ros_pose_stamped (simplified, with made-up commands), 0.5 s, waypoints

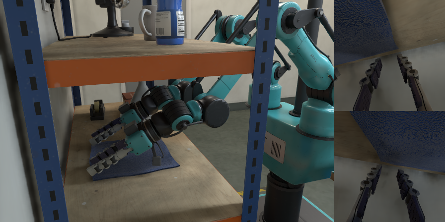R 837 52 836, 86 -14 -49, 16 99 0, 40. L 844 241 835, 86 -14 -50, 16 99 0, 40. Camera 834 921 1192, -26 -92 -31, -96 27 -2
right_pose: {position: {x: 0.8365, y: 0.0515, z: 0.8355}, orientation: {x: 0.068, y: 0.861, z: -0.040, w: 0.502}}
right_gripper: {position: 0.0399}
left_pose: {position: {x: 0.8435, y: 0.2406, z: 0.8351}, orientation: {x: 0.070, y: 0.862, z: -0.041, w: 0.500}}
left_gripper: {position: 0.0399}

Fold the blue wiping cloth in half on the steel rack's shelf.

right_pose: {position: {x: 0.8384, y: 0.0518, z: 0.8187}, orientation: {x: 0.070, y: 0.866, z: -0.037, w: 0.494}}
left_pose: {position: {x: 0.8448, y: 0.2414, z: 0.8183}, orientation: {x: 0.070, y: 0.865, z: -0.041, w: 0.495}}
